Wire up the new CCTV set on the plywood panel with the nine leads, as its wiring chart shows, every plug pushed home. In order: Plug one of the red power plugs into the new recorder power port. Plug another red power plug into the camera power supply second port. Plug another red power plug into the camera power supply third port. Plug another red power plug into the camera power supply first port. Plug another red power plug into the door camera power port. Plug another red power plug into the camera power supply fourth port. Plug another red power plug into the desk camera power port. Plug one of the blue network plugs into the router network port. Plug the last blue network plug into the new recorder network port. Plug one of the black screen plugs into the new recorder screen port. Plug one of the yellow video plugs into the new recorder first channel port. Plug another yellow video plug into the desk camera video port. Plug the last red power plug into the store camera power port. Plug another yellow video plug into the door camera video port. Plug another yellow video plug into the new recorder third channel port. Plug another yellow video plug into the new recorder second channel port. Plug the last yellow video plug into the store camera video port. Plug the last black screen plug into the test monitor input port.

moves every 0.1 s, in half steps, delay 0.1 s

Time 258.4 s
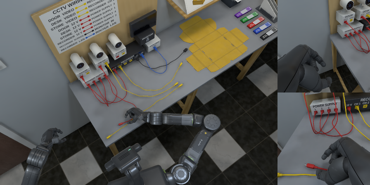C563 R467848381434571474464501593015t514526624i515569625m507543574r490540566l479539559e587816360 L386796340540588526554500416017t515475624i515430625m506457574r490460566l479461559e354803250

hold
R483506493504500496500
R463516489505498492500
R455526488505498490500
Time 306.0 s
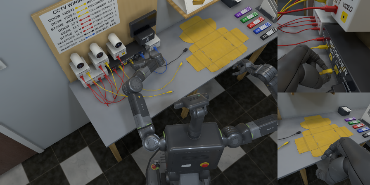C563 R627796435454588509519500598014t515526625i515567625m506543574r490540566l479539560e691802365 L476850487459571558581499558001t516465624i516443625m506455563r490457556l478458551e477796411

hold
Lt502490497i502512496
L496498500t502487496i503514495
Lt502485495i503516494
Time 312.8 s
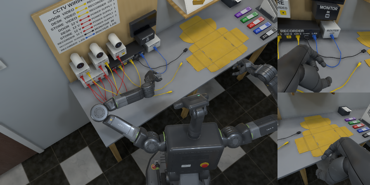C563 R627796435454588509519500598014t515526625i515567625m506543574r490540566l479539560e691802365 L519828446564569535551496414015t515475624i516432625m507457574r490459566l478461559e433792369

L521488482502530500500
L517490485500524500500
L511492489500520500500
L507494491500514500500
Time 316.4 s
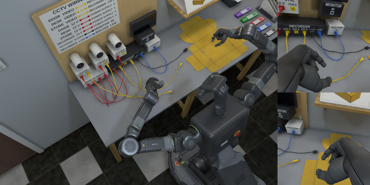C563 R607796487456588484466500594014t515526625i515567625m506543574r490540566l479539560e698803460 L520832436560570540557498418015t515475624i516432625m507457574r490459566l478461559e473799324

L522538478500534502500
L522536480500532502500
L521534482502530502500
L517532485502524502500
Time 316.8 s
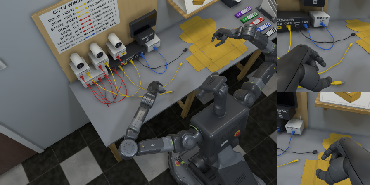C563 R607796487456588484466500594014t515526625i515567625m506543574r490540566l479539560e698803460 L525840431567570525536499407015t515475624i516432625m507457574r490459566l478461559e472804323

L509536489500514502500e496510504
L504534496500506500500e496504506
L502520498
hold
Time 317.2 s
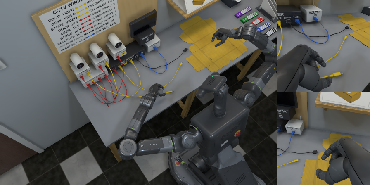C563 R607796487456588484466500594014t515526625i515567625m506543574r490540566l479539560e698802460 L527848429568571519527500404015t515475624i516432625m507457574r490459566l478461559e472806323

L500498498
hold
hold
L518508505498494506500
L537520511497490510500
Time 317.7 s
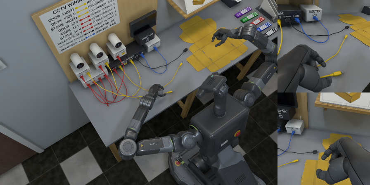C563 R607796487456588484466500594014t515526625i515567625m506543574r490540566l479539560e698803460 L527848430568571519528500404015t515475624i516432625m507457574r490459566l478461559e472807324

L547526514497490512500
L543528513497492510500t500497500i499502500
L529526510498494506500t500491500i500508500
L514524505t500498500i500504500
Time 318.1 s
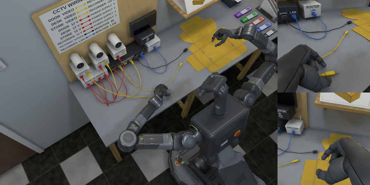C563 R607796487456588484466500594014t515526625i515567625m506543574r490540566l479539560e698803460 L536854433561576521533500406013t515473624i515433625m507457574r490459566l478461559e471803333

L504514500t501490497i502510497m500500498r500500499l500500499
Lt499497500i500504500m499500500r500501500l500500501
hold
Lt498501500i499499500m500500501l501500501
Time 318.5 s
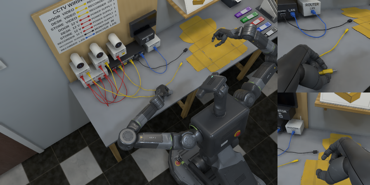C563 R607796487456588484466500594014t515526625i515567625m506543574r490540566l479539560e698803460 L536857433560577522534500406002t517466624i516441625m506457574r490460565l478461559e471805336

Lt499492496i501508496m500500498r500499498l501500498
Lt501483493i503516493m500500497r500500497
Lt501480493i503517493m500500497l501500497
Lt500481493i503517493m500500497r500500497l501500497
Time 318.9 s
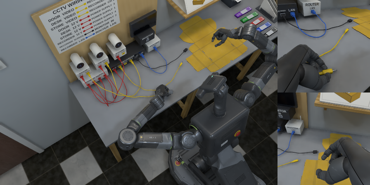C563 R607796487456588484466500594014t515526625i515567625m506543574r490540566l479539560e698803460 L536857433560577522534500406000t517465623i516443624m506456572r491460563l479461558e471805336

Lt500480493i503517493m500500497
Li503518493m500500497r500500497l500500498
Lm500500497r499500497l500500498
hold
Lm500500497r500499498l500499498
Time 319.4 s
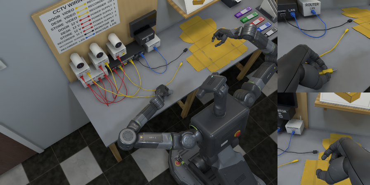C563 R607796487456588484466500594014t515526625i515567625m506543574r490540566l479539560e698803460 L536857433560577522534500406000t517464623i516443624m506456568r490460559l479461554e471805336

L500488498e502486500
L500464498m500500497r500499498l500499498e510470495
L494438500500494500500t501484494i503516493
L482422505500482500500t500491497i502509496m500499498r499499499l500499499
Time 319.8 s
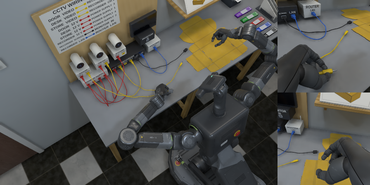C563 R606796487456588484466500594014t515526625i515567625m506543574r490540566l479539560e697803460 L536852433560577522535500406000t516464623i516443624m506456564r490459557l479460552e471802336

L471422510502472500500t500494498i501506497m500499498l500499499
L463426515502466500500i501507498r500498499
L461438515502464500500
L463446515502462500500t500493498e508470499
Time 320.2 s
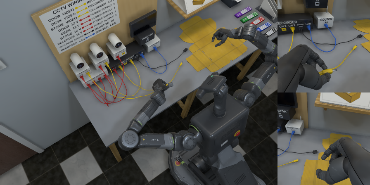C563 R607796487456588484466500594014t515526625i515567625m506543574r490540566l479539560e697803460 L530837437554576535553501415001t516465623i516442624m506455562r490458556l478459551e473796333

L465456513502462500500t500490497i502511496e511470509
L465464511502462500500t500493498i501508497e509474511
L467476509502462500500t500491498i501510497e507478515
L468486507502462500500t500492498i501508498e508480521
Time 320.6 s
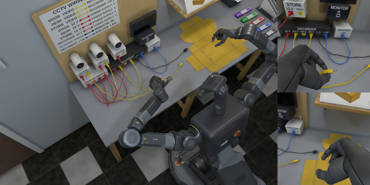C563 R607796487456588484466500594014t515526625i515567625m506543574r490540566l479539560e698803460 L521828440543575550575501433001t516465623i516442624m506455562r490457556l478459551e475790333

L470494504502464500500e508482523
L470496504504464502500
L470498504504462502500t501491497i502510496
L472498504502462500500
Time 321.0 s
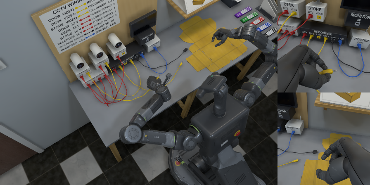C563 R607796487456588484466500594014t515526625i515567625m506543574r490540566l479539560e698803460 L514827442528574561590503456001t516465624i516442625m506455562r490457556l478459551e476787338

L472498504502462500500i502510497
L470498506502462500500i501509497
L470500506502462500500t501489497i501510497e517476543
L470500506502462500500t501491498
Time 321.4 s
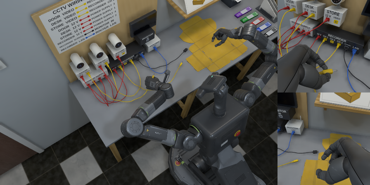C563 R607796487456588484466500594014t515526625i515567625m506543574r490540566l479539560e698803460 L508827444511573567598502482001t516465624i516442625m506455562r490457556l478459551e478783345

L470500506502462500500
L469500509502462500500t501491497
L465508513502462500500i502509497
L461518519502462500500
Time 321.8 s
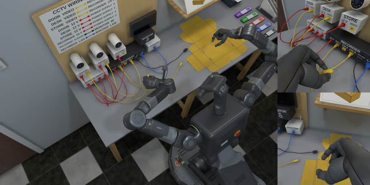C563 R607796487456588484466500594014t515526625i515567625m506543574r490540566l479539560e698803460 L500828446492572569600502509001t516465624i516442625m506455562r490457556l478459551e482779354

L456528528502462500500t500492497i501508497
L451538536502462500500i501509497e518514569
L447548544502464500500t501491498e518522571
L444554549502464500500t501489497i502510496
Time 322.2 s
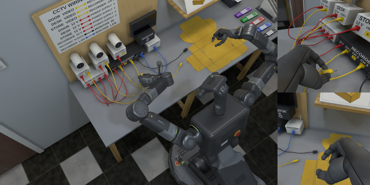C563 R607796487456588484466500594014t515526625i515567625m506543574r490540566l479539560e698803460 L490835453474571565593502536001t516465624i516443625m506455562r490457556l478459551e485781367

L442558553502466500500m500500501
L440554557502470500500t501487495i502513495
L444544559502478500500t501484494i502515494
L452530558t502482493i503517493
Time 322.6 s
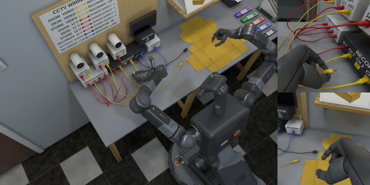C563 R607796487456588484466500594014t515526625i515567625m506543574r490540566l479539560e698803460 L477847465460571558582501557001t516464624i516443625m506455563r490457556l478459551e489789382

L462514551502498500500t502480493i503520492
L469504543t502478491i503522490
L480498528
Lt502482493i503519492
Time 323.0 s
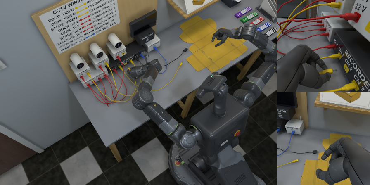C563 R607796487456588484466500594014t515526625i515567625m506543574r490540566l479539560e698803460 L470850475458571557581500559000t516464624i517443625m506455563r490457556l478459551e492795390

L498496500t502485494i500516493
Lt502492498i500509497m500500499l500499500
hold
L498498500
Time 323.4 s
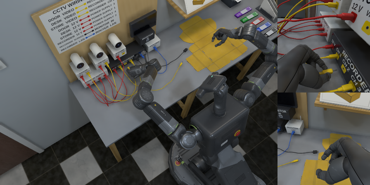C563 R607796487456588484466500594014t515526625i515567625m506543574r490540566l479539560e698803460 L469850476458571557581500559001t517465624i516443625m506455562r490457556l478458551e493796391

L494496506
L489494513
L489494515t500492497i501508497
L491498511i501507498m500500501
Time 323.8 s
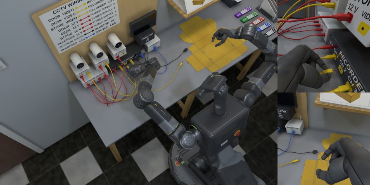C563 R607796487456588484466500594014t515526625i515567625m506543574r490540566l479539560e698803460 L468849478458571557581500559001t517465624i516442625m506455562r490457556l478458551e493797392

L493498507
L494498506t500491497i501508497
L494498504i502510496
L496498504
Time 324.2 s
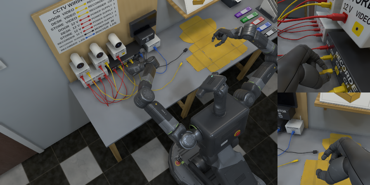C563 R607796487456588484466500594014t515526625i515567625m506543574r490540566l479539560e698803460 L466850480458571557581500559001t517464624i516442625m507455563r490457556l478458551e494798393

Lt501491498
Lt502489497i502511497
Lt502486496i502513496
Lt502484494i502516494
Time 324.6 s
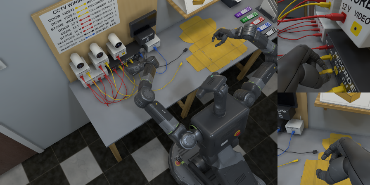C563 R607796487456588484466500594014t515526625i515567625m506543574r490540566l479539560e698803460 L466849481458571557581500559001t516464624i516442625m506455563r490457556l478458551e495798394

Lt502483494i502518493
Lt502482493i503519492
L498496500
L496496502502496498500t504474489i506527487
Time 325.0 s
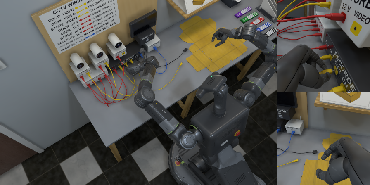C563 R607796487456588484466500594014t515526625i515567625m506543574r490540566l479539560e698803460 L466849481458571557581500559000t516464624i516442625m507455563r490457556l478458551e495798394

L496496504504492496500t504472487i506529485
L494496506506490494500
L494498506506490494500
L495498508506490494500
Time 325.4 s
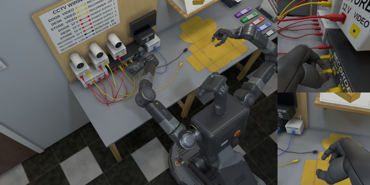C563 R607796487456588484466500594014t515526625i515567625m506543574r490540566l479539560e698803460 L465849482458571556578496563000t515463624i516443625m507455563r490457556l478458551e496799395

L493500509507490493500t505472487
L491500511506490494500
L491500513
L491500511502498500500
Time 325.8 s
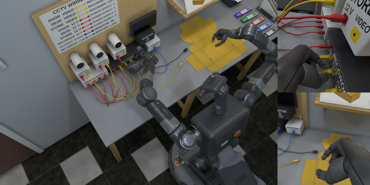C563 R607796487456588484466500594014t515526625i515567625m506543574r490540566l479539560e698802460 L465849483457571556573491568000t514463623i516442625m507455563r490457556l478458551e498800397

hold
L494500504502500500500t508473488
hold
hold
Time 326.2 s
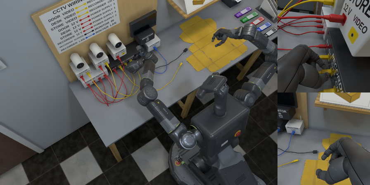C563 R607796487456588484466500594014t515526625i515567625m506543574r490540566l479539560e697802460 L465849484457571556572491568000t514462623i516442625m507455563r490457556l478458551e499801398

L498500500
L500498496t506479492i504523490
Lt502493498i501508498
L500498498t499500500i499499500
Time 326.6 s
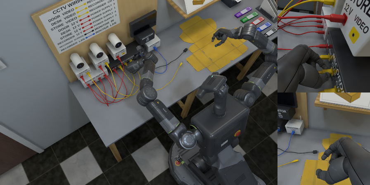C563 R607796487456588484466500594014t515526625i515567625m506543574r490540566l479539560e697803460 L465849483457571556573490568000t515463624i517442625m506455563r490457556l478458551e498801398

Lt499501500i499499500
L500498498500500500500t500502499i500499499
Li500499499
Lt500506500i499495500m500500502r500501501l500501501
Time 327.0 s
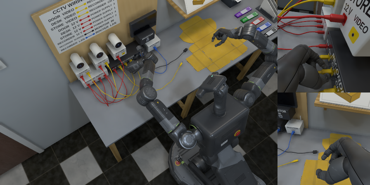C563 R607796487456588484466500594014t515526625i515567625m506543574r490540566l479539560e698803460 L465849484457571556573491568003t514465623i516439625m507455563r490457556l478458551e498800398

Lt500508501i499492500m500499504r500501502l501502504
Li499494500m500501506r500502506l500501503
Lt501504501i500498500m500501503r500501504l501502505
Lm500502505r500503504l500500503
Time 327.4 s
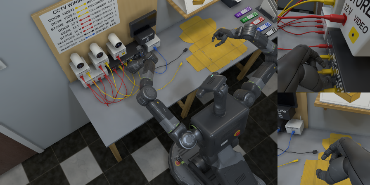C563 R607796487456588484466500594014t515526625i515567625m506543574r490540566l479539560e698803460 L465849483457571556573491568014t514473624i515432625m507455568r490459560l478459554e498800398

Lm500501505r500502503l500500503
Lm500500505r500501503l500500502
hold
hold
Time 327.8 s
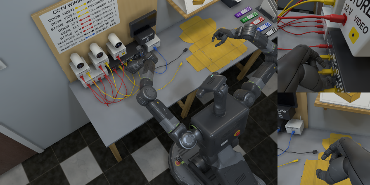C563 R607796487456588484466500594014t515526625i515567625m506543574r490540566l479539560e698803460 L465849483457571556572491568014t515474625i515433625m507457573r490461564l478460558e498800397

L510486479t500501500i500499500r500499501l500500501
L525476462r500499501
L546470450500510502500r500499501
L564478447500520502500l501501501
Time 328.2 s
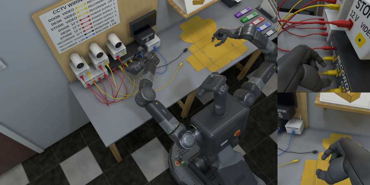C563 R607796487456588484466500594014t515526625i515567625m506543574r490540566l479539560e698803460 L468846479457570556573491568016t515475625i515432625m507456574r490460565l478460559e496797395

L572486452500528502500e476462452
L573496460498534502500
L570500470498536502500
L566500475498536502500
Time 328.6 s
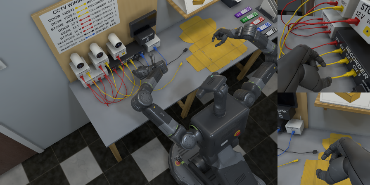C563 R607796487456588484466500594014t515526625i515567625m506543574r490540566l479539560e698803460 L484844470468570564586493551016t515475625i515432625m507456574r490460566l479461560e491790385

L563496483500536502500
L559498487500536502500
L556498492500536502500
L554498494498536502500
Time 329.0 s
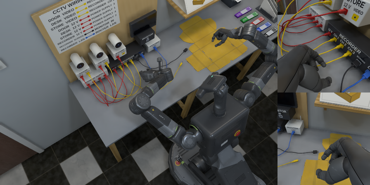C563 R607796487456588484466500594014t515526625i515567625m506543574r490540566l479539560e698803460 L497843467484569570596495527016t515475625i515432625m507456574r490460566l479461560e488787379

L554498494498536502500
L556498492500538502500
L557496491500538502500
L556496494500536502500e495494486
